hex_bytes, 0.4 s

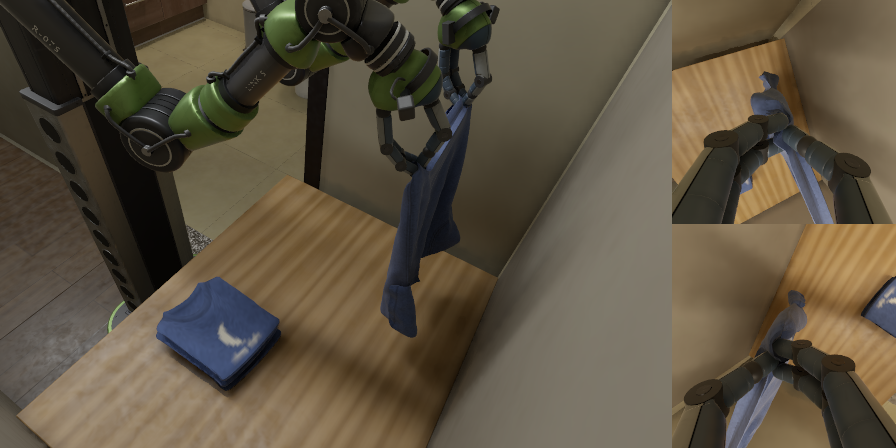R 139 371 472, 26 95 -16, -97 26 -2, 0, tips 0 -13 143, 12 -2 145, -12 -4 143. L 256 373 664, 26 95 -16, 56 -28 -78, 0, tips 0 7 145, 12 -5 147, -12 -3 146. Base. Camera 903, 7 73 68, 100 -9 0

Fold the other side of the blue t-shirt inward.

8667647637FC7FE800FF880080080080080080080080080084F8B57588047FE800FFF800800800800800800800800800806800800
